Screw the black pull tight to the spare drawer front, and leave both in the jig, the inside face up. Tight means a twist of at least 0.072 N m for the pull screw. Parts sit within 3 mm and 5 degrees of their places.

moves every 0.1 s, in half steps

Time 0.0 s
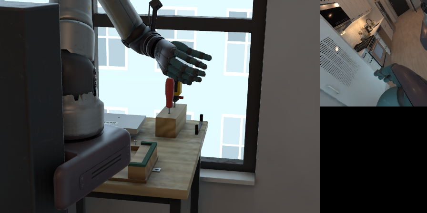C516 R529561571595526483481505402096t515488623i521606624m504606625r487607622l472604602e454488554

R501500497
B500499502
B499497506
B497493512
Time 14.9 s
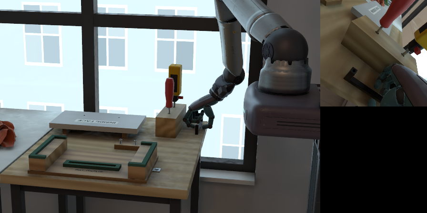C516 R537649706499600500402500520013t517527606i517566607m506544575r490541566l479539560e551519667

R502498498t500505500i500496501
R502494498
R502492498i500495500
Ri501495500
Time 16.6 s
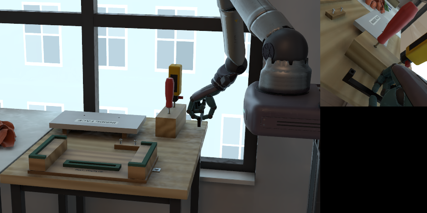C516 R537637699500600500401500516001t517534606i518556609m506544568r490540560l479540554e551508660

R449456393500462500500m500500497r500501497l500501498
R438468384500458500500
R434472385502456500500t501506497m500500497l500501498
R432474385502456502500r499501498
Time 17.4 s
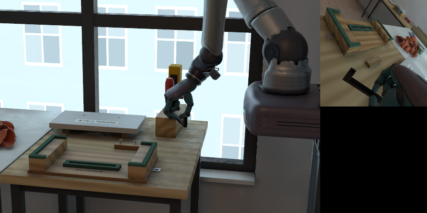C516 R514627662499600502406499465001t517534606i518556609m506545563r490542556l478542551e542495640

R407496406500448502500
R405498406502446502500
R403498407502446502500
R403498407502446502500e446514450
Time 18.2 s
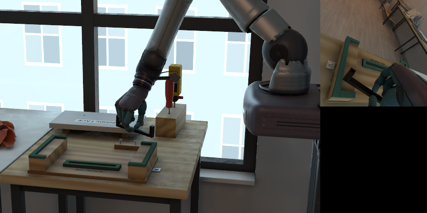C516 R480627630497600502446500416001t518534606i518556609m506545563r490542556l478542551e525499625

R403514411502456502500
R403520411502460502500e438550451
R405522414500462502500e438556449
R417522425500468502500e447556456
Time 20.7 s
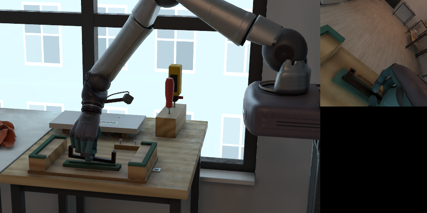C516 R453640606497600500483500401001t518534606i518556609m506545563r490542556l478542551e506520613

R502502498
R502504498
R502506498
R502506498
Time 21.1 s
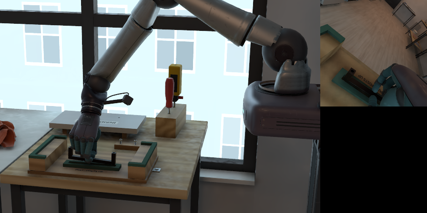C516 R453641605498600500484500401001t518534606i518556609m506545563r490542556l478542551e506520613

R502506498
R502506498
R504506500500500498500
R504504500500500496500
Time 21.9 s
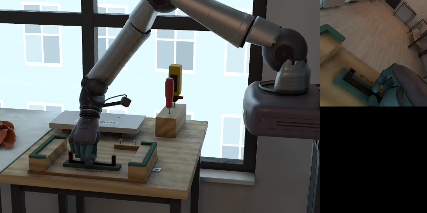C516 R453643605502600500484500401001t518534606i518556608m506545563r490542556l478542551e504523613

hold
hold
hold
Rt500503499i501496498
Rt499500500i500499500
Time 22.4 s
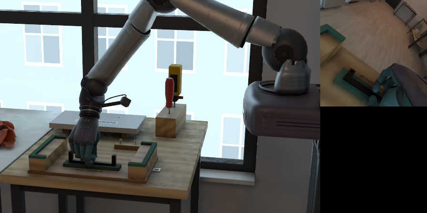C516 R453643605502600500484500401001t518534606i519556608m506545563r490543556l478542551e504523613

Rt500498500i500502500
Rt500495501i499505500
Rt500497500
R502500500t500499500
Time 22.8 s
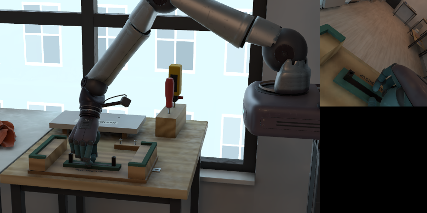C516 R453644605502600500484500401007t517530607i518560608m506545563r490543556l478542551e504523613

hold
Ri500501500
hold
hold
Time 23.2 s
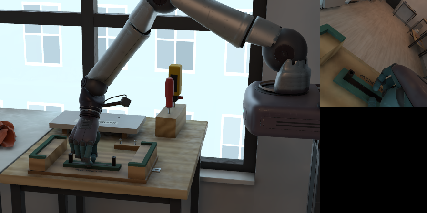C516 R453644605502600500484500401007t517531607i518560608m506545563r490543556l478542551e504523613

hold
Ri499501501
hold
R502498500t501497500i499506501m500500501r500499501l500500501
R502476500t499487500i497520499m500499505r500498503l500498504
R502446500t498483508i496535511m500498507r500499503l500499503
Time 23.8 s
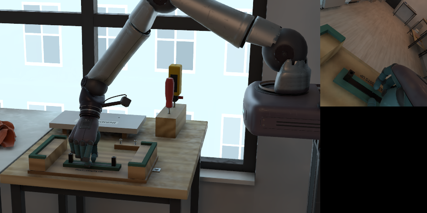C516 R453643605502600500484500401015t518526607i517568608m506544565r490542557l478541552e505523613

R501412506502500500500t498479515i498535515m500499507r500499506l500499504e524442481
R500392514506500499500t499478515i500517513m500500506e531430472
R498392532520500496500t501485509i501501505r500500504l501498504
R494402555534500494500t501493503i501495502r500500502
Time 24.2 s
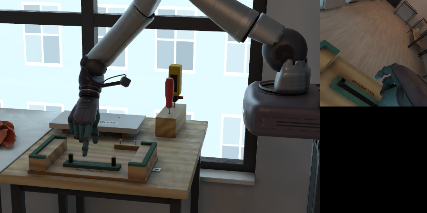C516 R453627607503600504484504401056t516500623i515599624m506543573r490541563l478540556e509511609

R491424578549500492500t500498501i500497501m500500501r500500502l501499503
R489446594559500491500t499499500
R488472606567500490500r500500501
R487490612571500490500t499499500r500499501e480526432
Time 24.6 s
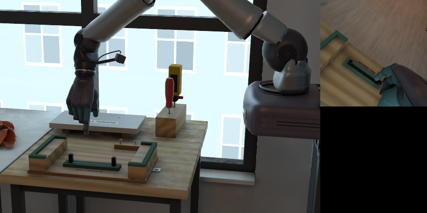C516 R451616623508593535484536408056t516498624i515596625m506543574r490541565l479539559e512506599

R487502616573500489500e470546431
R486504618573500489500e464562434
R488510618573498487500
R488514620573498489500
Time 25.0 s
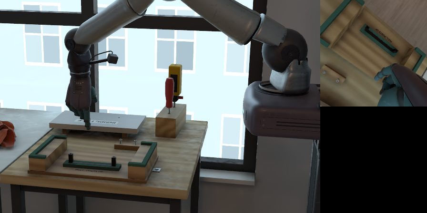C516 R449616645514570570488572431057t515497624i515596625m506543574r490540566l479539559e506515589

R489526614571498490500
R488538606565498490500
R492544586553498492500
R494542567541498493500
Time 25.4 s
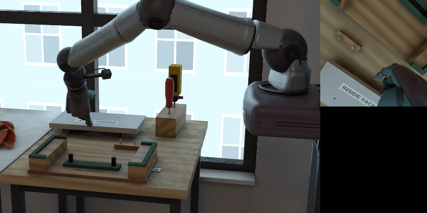C516 R447619664517537591494593464057t515497624i515596625m506543574r490540566l479539559e500533583

R499530542526498497500
hold
hold
hold
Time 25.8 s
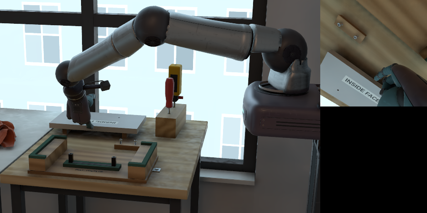C516 R446623669516526595495597474057t515497624i515596625m506543574r490540566l479539559e498540582

hold
hold
hold
R502500502
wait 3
Rt500498500i502503500m499500508
Rt500495500i505506500m499508528
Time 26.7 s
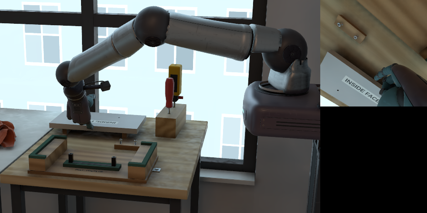C516 R446623669516526595495597474059t515496624i516598625m506543579r490540566l479539559e498540582

Rt500492499i507508499m499535546
Rt500493499i507507499m501557540
Ri502504499m501546522
Ri502501500m501528503
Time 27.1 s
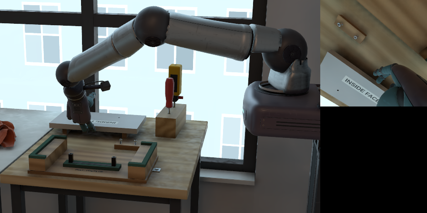C516 R446623669516526595495597474096t515488623i523606624m506596626r490540566l479539559e498541582

Ri501500500m500513499
hold
Rm500504500
hold
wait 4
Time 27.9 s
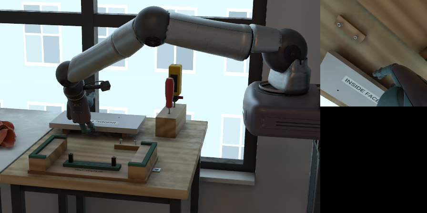C516 R446623669516526595495597474096t515488623i524604625m506606625r490540566l479539559e498540582

R502520504t500506501i500497500m500496500
R503540506t500509501i500495500m500494500e495534505
R504550516t500508501i500497500e491546511
R505542524i500501499m500494500e492540517
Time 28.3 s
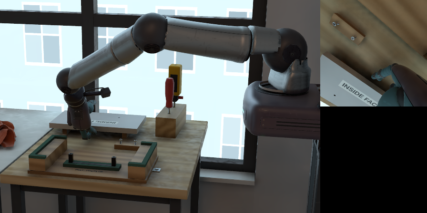C516 R447629671516526595496597474086t515497624i523596627m506601625r490540566l479539559e497545583

R508528531i500503498m500495500
R508516535i500504498
R509506539t500503500i500507498
R509502539t500511501i500503499m500496500r500500498l500500499
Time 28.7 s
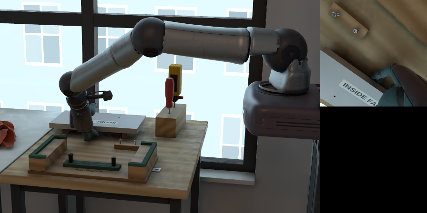C516 R448632677516526595495597474082t515499624i523597627m506595625r490540566l479539559e496548587

R509500541t500519501i500498500m500492500r500500497l501500497
R508500537t500497500i501500499m500501501r500500501l500500501
R507496529t500490499i501504497m500504500r500500502
Ri501504497l500500502
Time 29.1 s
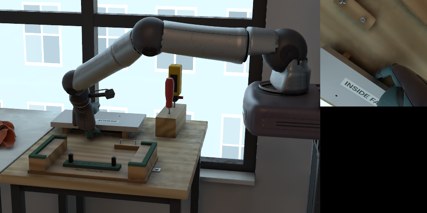C516 R449632682516526595495597474080t515500625i524596627m506594626r490540566l478539560e496548591

Ri501505496
Ri500500499m500502500
Ri500498501
R502500502
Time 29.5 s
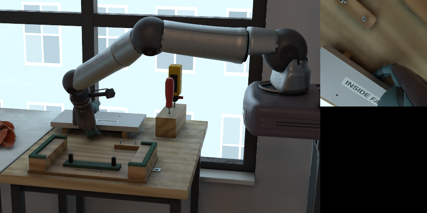C516 R449632683516526595495597474084t515498624i524597625m506595625r490540566l478539560e496548591

R506500513500498500500
R507500525500496500500
R507500525
R504500516500496500500m500502500
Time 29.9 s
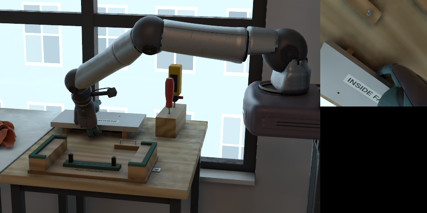C516 R449632686515526595496596474083t515498624i524597625m506595625r490540566l478539560e496548593

hold
hold
hold
Rt500506500i499500500m500496500
hold
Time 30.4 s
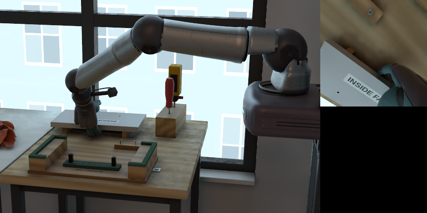C516 R449632686514527595496596474080t515501624i524597625m506593625r490540566l478539560e496547593

Rt500505500m500495500
Rt500505500m500495500
Rt500505500i501499500m500495500
Rt500505500m500495500
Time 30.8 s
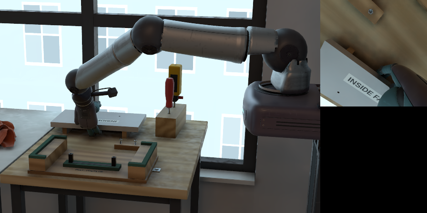C516 R449632686514526596496596474071t515507624i524597625m506588626r490540566l478539560e496548593

Rt500504500m500500499
Rt500504500m500501500
Rt500504500
Rt500504500
Rt500503500
Rt499503500
Rt499503500
Rt500502500i500496501m500498500r500500499
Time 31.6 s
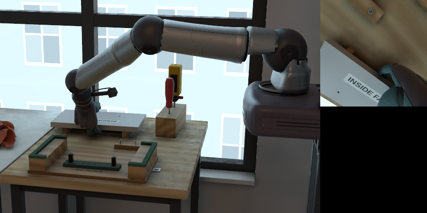C516 R449632686514526596496597474064t515515624i524597625m506590626r490540566l478539560e496548593

Rt501513498i499491501m500492499r500500497l501501498
Rt502525495i499484502m500486498l501500497
Rt503530492i499482501m500483497r500500497l501500497
Rt502521493i499487500r500500497l501500497
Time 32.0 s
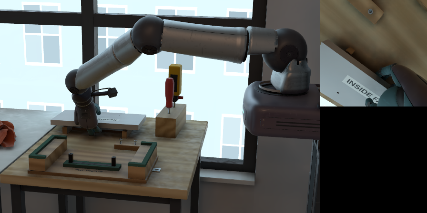C516 R449632686514526596496597474029t517538620i523582627m506580624r490540563l479539557e496548593

Rt501517493i499485497m499483496r500500497
Rt501514495i499484496m499481496r500500497l500500498
Rm499482496r500501497l500500498
Rt501515494m500483496l500500498
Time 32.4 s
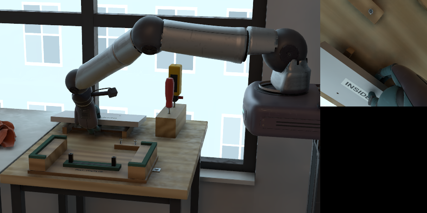C516 R449632686514526596496597474012t517545618i522573625m506572625r490540560l479539554e496548593

Rt502518492i500488497m500482495r500501497l500501498
Rt502519491m500482494l500501498
R502494502506500499500t502519490r500501498
R502486500514500496500t502520490l500501499
R502478500521500491500
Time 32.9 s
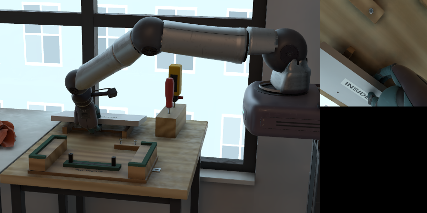C516 R449632686514523596497597477012t518545620i523572625m507572625r490541557l478541552e496549592

R502472498525500491500t502520489r500502499l500501499
R504468498527500491500
R502464498529498491500t502523487
R502460500529498489500
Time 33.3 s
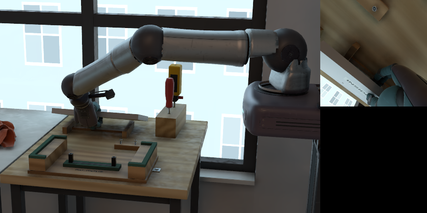C516 R449627686515508599503600491014t518543621i523572625m507571625r490543556l478542551e496553587

R502458500529498489500t502525486i499490498m499484495
R502462502523500491500
R502476500
hold
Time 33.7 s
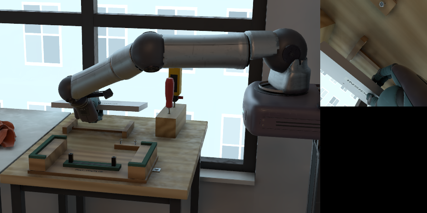C516 R449620686514495599508600504013t518543621i523572625m506571625r490543556l478542551e496557583

R502496502504500500500
R502496502t502526485
hold
R505490493502492500500
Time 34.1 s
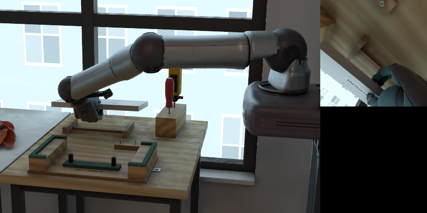C516 R449620686514494599509599505013t518543621i523572625m506571625r490543556l478542551e496557583

R508480481498478500500
R510466465496462500500e519440421
R513456454492450501500e528414414
R514452448492444499500t502526484e535400423
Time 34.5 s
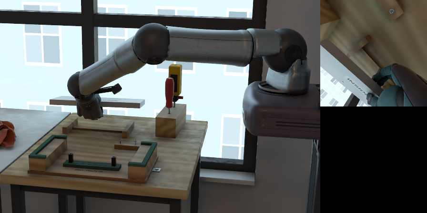C516 R449616681495497600507600504013t518544621i523573625m506571625r490543556l478542551e499548572

R516452448490440499500e540388443
R514454450492440497500e540386467
R515460454492440497500e541388489
R513464456494440497500e540392511
